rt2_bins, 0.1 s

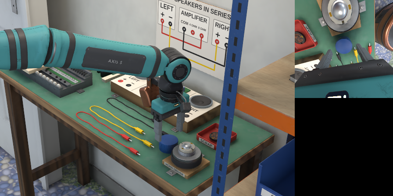R 697 -238 60, 0 0 -100, -99 12 0, 76. Camera -231 -1012 875, 63 59 -50, 69 -72 2

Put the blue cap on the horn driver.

0 128 128 121 128 128 128 79
